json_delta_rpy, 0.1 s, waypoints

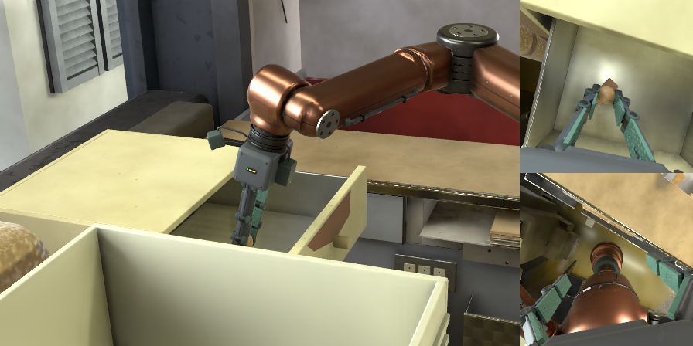R 409 -107 1443, 0 0 -100, 0 -100 0, 138. L 442 643 1104, 20 20 -96, 71 -70 0, 29. Camera -706 1039 1724, 86 -32 -38, -37 -93 -5

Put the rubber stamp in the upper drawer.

{"right": {"position": {"x": 0.0, "y": 0.6, "z": 0.0}}, "left": {"position": {"x": -0.4, "y": 0.0, "z": -0.8}, "rotation": {"roll": -0.3, "pitch": 0.7, "yaw": 0.0}, "grip": 0.33}}
